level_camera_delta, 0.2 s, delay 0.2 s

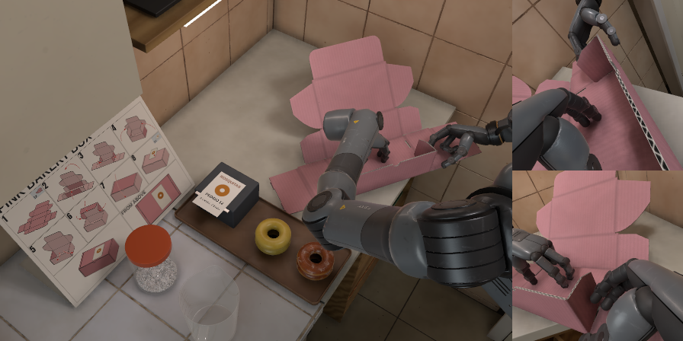R 491 1063 909, -65 61 -46, -50 11 86, 41, tips 17 18 123, 26 75 125, 6 76 124, -13 40 67. L 305 1087 905, 2 100 1, -86 2 -52, 88, tips 16 7 123, 28 -96 125, 6 -100 124, -13 -41 60. Base. Camera 1995, 0 78 63, 100 -1 0

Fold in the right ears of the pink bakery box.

R480499495500502502474t501522496i499489498m500491498r500500497 L498511497498500500486t501495501i500500500m500503501r500500500 B500500500
